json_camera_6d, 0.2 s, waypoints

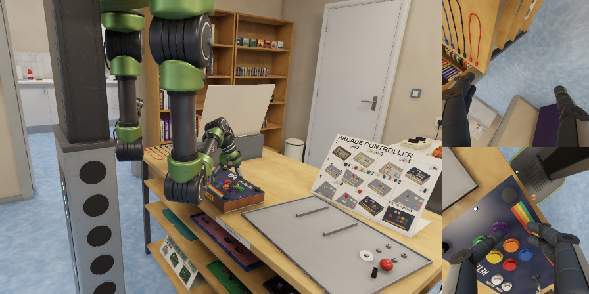R 18 153 1135, -17 94 28, -98 -16 -7, 37, tips 0 -27 145, 12 27 146, -12 27 147. L -501 -23 1463, -20 64 74, -51 58 -63, 126, tips 0 75 145, 12 -74 147, -12 -74 147. Base. Camera 1366, 4 -96 -29
{"right": {"position": [0.018, 0.153, 1.135], "rotation": [0.020, 0.293, -0.956, -0.985, -0.159, -0.070], "gripper": 0.037, "thumb": [0.000, -0.027, 0.145], "index": [0.012, 0.027, 0.146], "middle": [-0.012, 0.027, 0.147]}, "left": {"position": [-0.501, -0.023, 1.463], "rotation": [0.835, 0.508, -0.211, -0.512, 0.579, -0.634], "gripper": 0.126, "thumb": [0.000, 0.075, 0.145], "index": [0.012, -0.074, 0.147], "middle": [-0.012, -0.074, 0.147]}, "base": [0.000, 0.000, 0.000]}

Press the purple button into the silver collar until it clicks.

{"right": {"position": [0.017, 0.162, 1.137], "rotation": [0.020, 0.292, -0.956, -0.984, -0.163, -0.070], "gripper": 0.037, "thumb": [0.000, -0.028, 0.145], "index": [0.012, 0.026, 0.146], "middle": [-0.012, 0.026, 0.147]}, "left": {"position": [-0.501, -0.024, 1.463], "rotation": [0.835, 0.509, -0.210, -0.513, 0.580, -0.633], "gripper": 0.126, "thumb": [0.000, 0.075, 0.145], "index": [0.012, -0.074, 0.147], "middle": [-0.012, -0.074, 0.147]}, "base": [0.000, 0.000, 0.000]}
